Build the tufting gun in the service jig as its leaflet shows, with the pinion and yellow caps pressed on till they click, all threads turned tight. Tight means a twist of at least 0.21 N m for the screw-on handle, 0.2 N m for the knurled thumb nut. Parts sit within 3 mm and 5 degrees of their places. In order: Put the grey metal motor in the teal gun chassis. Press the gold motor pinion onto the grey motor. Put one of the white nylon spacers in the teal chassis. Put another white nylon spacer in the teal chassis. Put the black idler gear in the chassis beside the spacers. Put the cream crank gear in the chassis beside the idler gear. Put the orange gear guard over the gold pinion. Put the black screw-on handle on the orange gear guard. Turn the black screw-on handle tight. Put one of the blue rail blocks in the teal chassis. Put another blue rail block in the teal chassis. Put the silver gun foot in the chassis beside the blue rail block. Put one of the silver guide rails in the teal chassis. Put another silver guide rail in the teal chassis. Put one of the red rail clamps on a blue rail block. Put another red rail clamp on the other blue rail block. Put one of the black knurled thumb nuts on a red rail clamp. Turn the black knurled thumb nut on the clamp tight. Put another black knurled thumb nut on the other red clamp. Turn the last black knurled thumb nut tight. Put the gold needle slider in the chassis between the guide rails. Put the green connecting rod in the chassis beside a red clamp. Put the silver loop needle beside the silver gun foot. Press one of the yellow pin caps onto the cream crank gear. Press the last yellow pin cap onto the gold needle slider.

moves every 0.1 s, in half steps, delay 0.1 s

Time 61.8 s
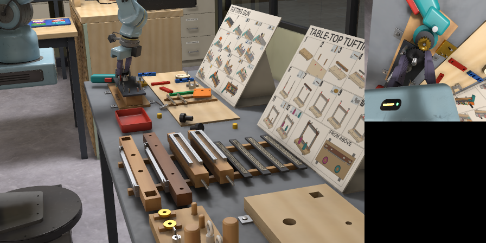C520 R451603673480597511550501587036e428480677

R500500500500500500510
R500500500500500500505
hold
hold
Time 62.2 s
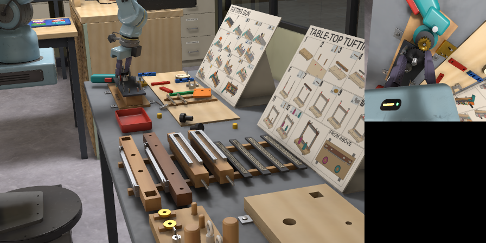C520 R451603673480597511550501587041e428480677

R500496500
R500482500
R500466500498500497500
R502452499493500486500
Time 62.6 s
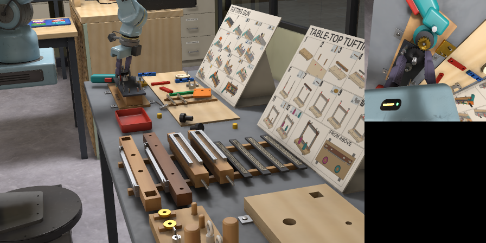C520 R451602674480597511550501587041e427479678

R505450497486500476500
R505462497485500474500
R503478498488500479500
R502490499
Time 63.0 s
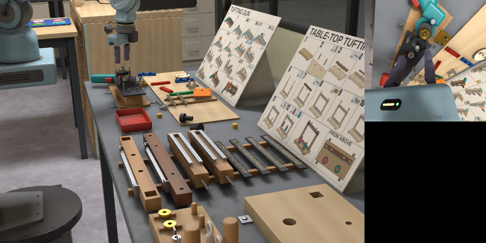C520 R452592673494600503550501587041e418469682

hold
hold
B500499500
B500495500
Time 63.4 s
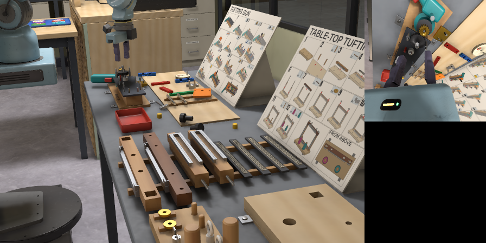C520 R452591673499600500550500587041e416468684

R502500499 B500487500
B500478500
B500470500
B500463501
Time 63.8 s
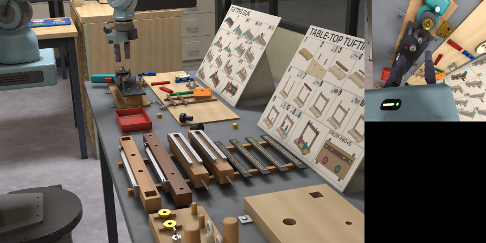C520 R453591668499600500550501587041e417468679

B500456501
B500450500
B500444500
B500440501
